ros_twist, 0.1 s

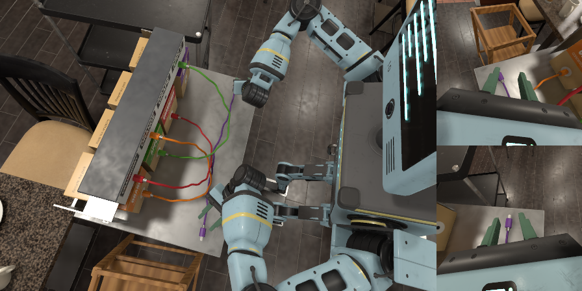R 468 -311 903, 23 -71 -66, -95 -31 0, 40. L 468 270 949, 38 63 -67, 85 -52 -1, 40. Base. Camera 497 291 1717, 0 -34 -94, -97 -24 9

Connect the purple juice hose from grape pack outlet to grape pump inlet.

right_twist: {linear: {x: 0.054, y: -0.030, z: -0.141}, angular: {x: -0.02, y: 0.06, z: -0.30}}
right_gripper: {position: 0.040}
left_twist: {linear: {x: 0.024, y: 0.071, z: -0.235}, angular: {x: 0.00, y: 0.01, z: 0.79}}
left_gripper: {position: 0.040}
cmd_vel: {linear: {x: 0.000, y: 0.000}, angular: {z: 0.00}}
